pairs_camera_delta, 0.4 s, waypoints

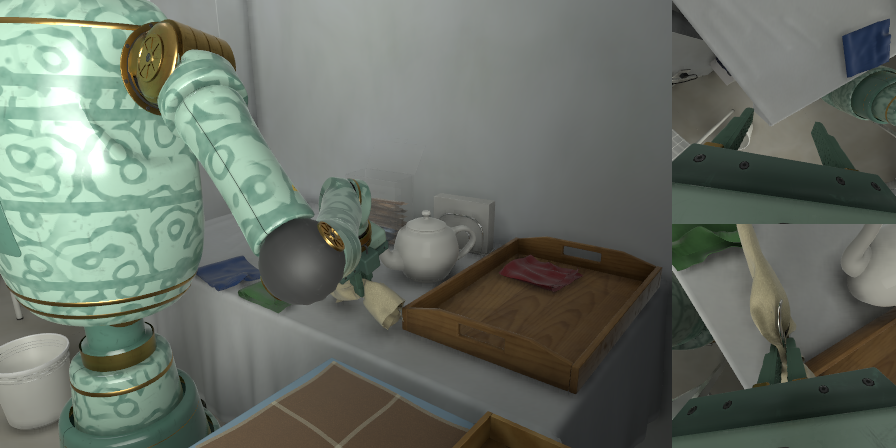R 50 115 992, 18 71 68, 74 -55 38, 9. L -431 -214 1390, 6 95 32, 2 31 -95, 81. Base. Camera 495, -5 -95 -31

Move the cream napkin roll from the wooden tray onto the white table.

R: position x=-5 y=+14 z=+0 rotation rx=+0.3 ry=+0.1 rz=-0.3 grip=-1 | L: position x=+0 y=+0 z=+0
